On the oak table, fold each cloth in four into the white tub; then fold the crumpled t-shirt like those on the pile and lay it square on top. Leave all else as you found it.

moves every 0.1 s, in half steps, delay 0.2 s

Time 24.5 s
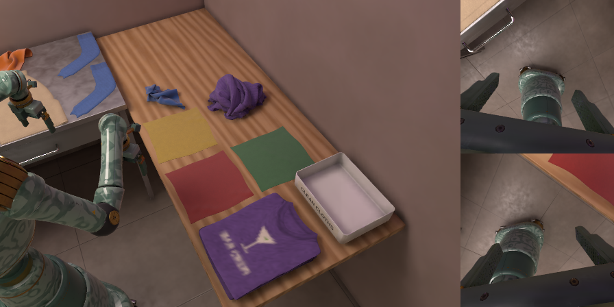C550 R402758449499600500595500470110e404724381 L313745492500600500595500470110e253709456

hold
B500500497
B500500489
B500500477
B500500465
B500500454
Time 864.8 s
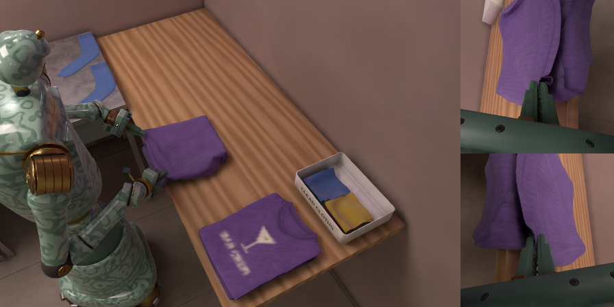C550 R428781465532552579541417538004e362763368 L403781516583552482445583488003e284755528

R538452515493494527500 L535454517483508525500
R542454517493496527500 L539456518482506522500
R543454518492496526500 L542456520483506520500
R543452518493494524500 L544454521483506520500
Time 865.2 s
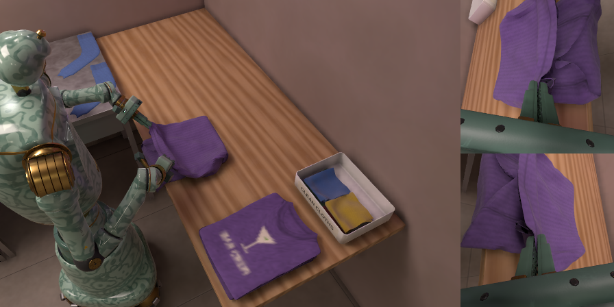C550 R436771468517562577555429545004e383766374 L410771519572562471432570481003e299755543

R543452518494494525500e603472531 L541454521483504520500
R543454518494496525500 L539456520485504519500
R543454518494496525500 L541456519485504519500
R543452518494496523500 L542452520485504519500
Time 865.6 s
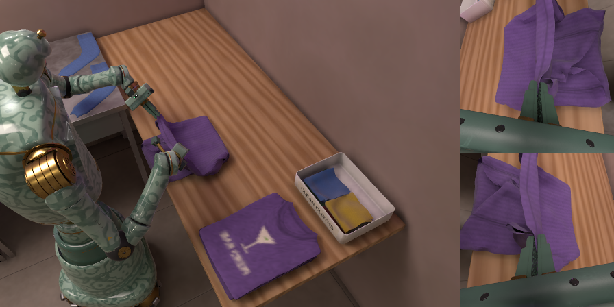C550 R445762472502568574565443551004e407762380 L419762523562568460422557475003e316749556

R543454518496498517500 L544454521488502514500
R542456520496500509500 L542456520494502508500e562474512
R544454521498500506500 L541454521497500505500
R543456523499500504500 L543456523497500505500
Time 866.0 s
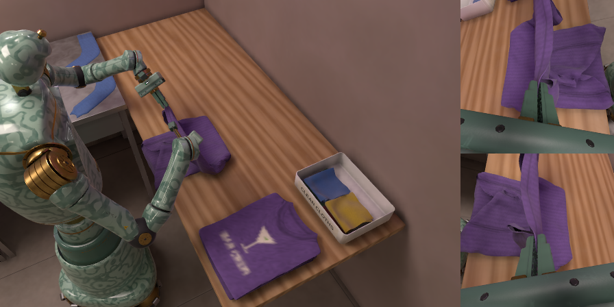C550 R455753476490570571571455554004e424753386 L429753528553570452415545472003e331742563

R544456521498500503500e541462536 L546456522497500505500
R542456520497502505500e540460538 L544458521499500504500
R542454520497502505500e538456536 L544456521499498504500
R541456521498500506500 L543456523498498503500
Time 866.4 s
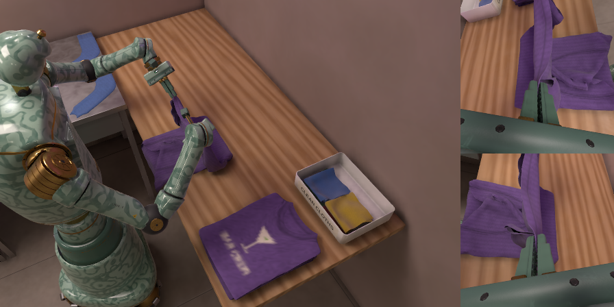C550 R464744481488571569572458555004e434744393 L438744532550571450413541472003e344736565

R544456521499500504500 L543456523497500505500
R541458519498500503500 L539460520
R524472512 L525474510500498503500
L508488503
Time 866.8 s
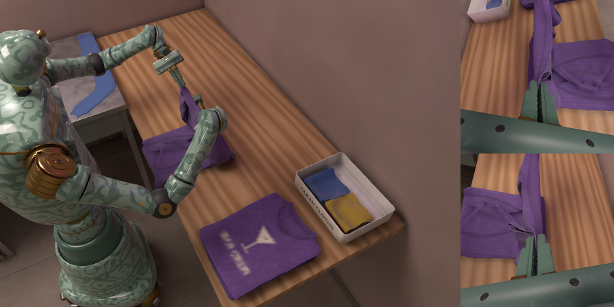C550 R474735486485572568574462556004e442735400 L447735537547572449412538471003e355728565

R498498499 L498496499500500500500
hold
hold
R500500500499500502500
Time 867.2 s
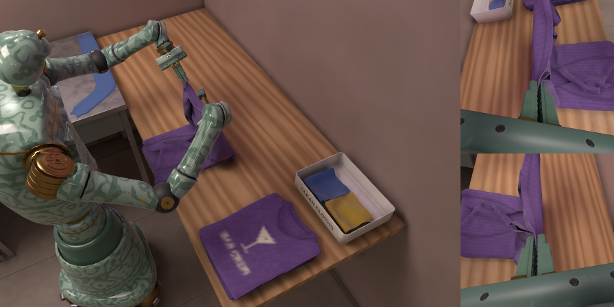C550 R476732487485572568574463556004e444731403 L449733538547572449412537471003e359725565

hold
B503500500
B507500500
B511500500
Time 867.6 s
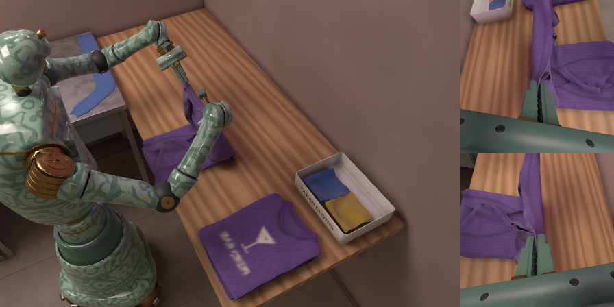C550 R476733487484572567574463556004e444730403 L449733538547572449412537471003e359725565

L502500501499500502500 B514499500
B517499500
B519499500
B521499500
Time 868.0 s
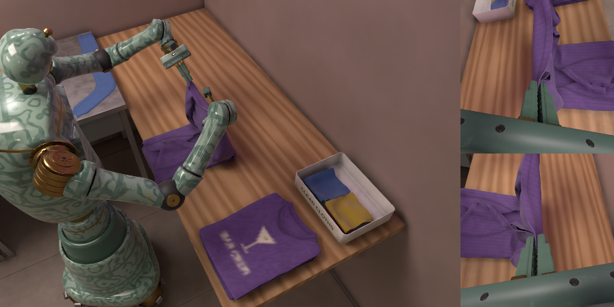C550 R480733489484572567574463556004e448730405 L453733540547572449412537471003e363724567

B523499500
B524500500
B524500500
B524499500
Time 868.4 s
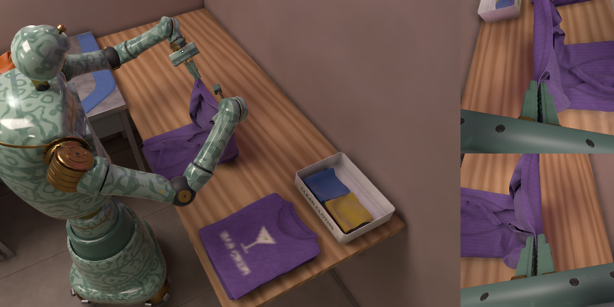C550 R489733493484572567574463556004e456730408 L462733544547572449412537471003e371724570

B523499500
B521499500
B519499500
B517499500
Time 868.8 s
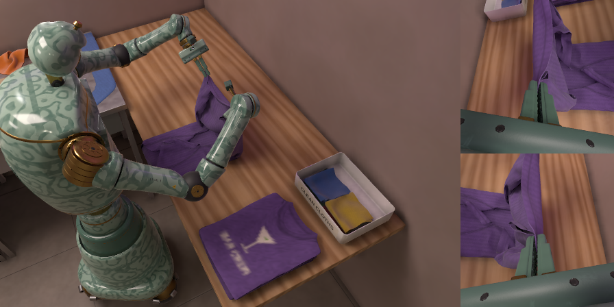C550 R498733497484572567574463556004e465730413 L471733548547572449412537471003e380724575

B515500500
B512500500
B508500500
hold
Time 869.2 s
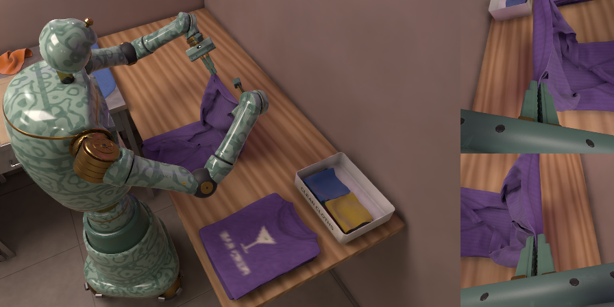C550 R503733499484572567574463556004e472730416 L477733551547572449412537471003e386724578

L497498498
hold
hold
hold
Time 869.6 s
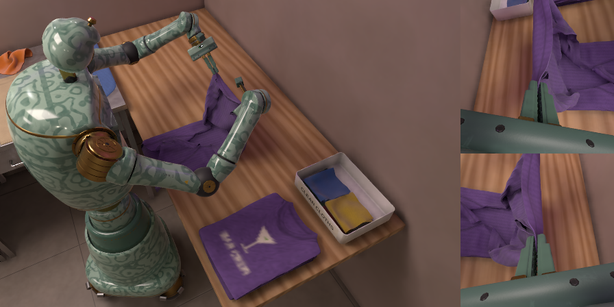C550 R505733500484572567574463556004e474730416 L479733551547572449412537471003e388724579

hold
hold
hold
R504506501502502494500 L505506503503500495500
R509512504502502487500 L511512505509498491500
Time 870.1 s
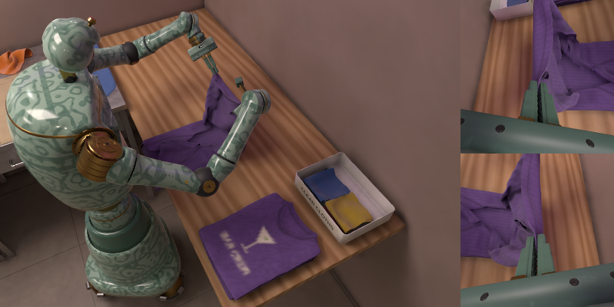C550 R505733500484572567574463556004e474730416 L479733552547572449412537471003e388724579

R513516506503502485500 L513514506511498488500
R513516506503504485500 L514516508511498488500
R520524509504504488500 L522524510511498488500
R528532512504502488500 L530532513510498490500
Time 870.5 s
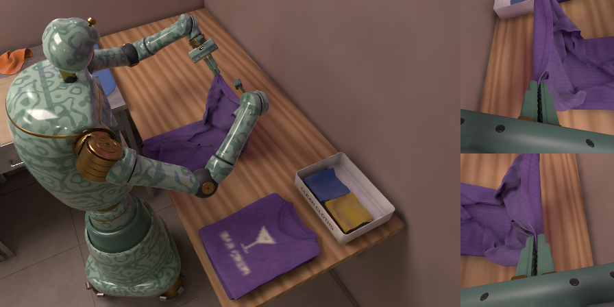C550 R507735501490572569572457555004e472733417 L481735552551572453414543472003e388727578

R535538517504500488500 L535538517507498490500
R535538517504502488500 L535538517507498490500
R533538516504502488500 L535538517508498489500
R533538516505502486500 L533536519508496489500
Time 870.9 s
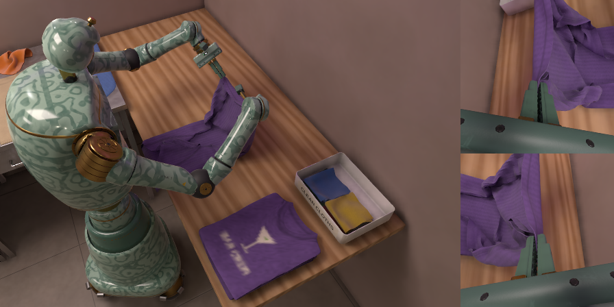C550 R512741504497571571568449553004e470736419 L487741555557571458418551474003e389730574

R534538514505502486500 L533536516508496489500
R533538516505502486500 L533536516510498490500
R533536516504504488500 L533536516510498490500
R533534516504504488500 L533534516508498489500
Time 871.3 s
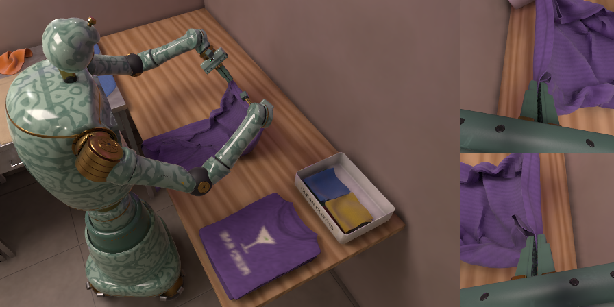C550 R520749507504568573564442551004e467738423 L494749559562568462422558476003e392734570

R532534513505502486500 L533532516508496489500
R531534512505502486500 L532532513508496489500
R532534513504502488500 L532534513508498489500
R532532513504502488500 L531532515508498489500
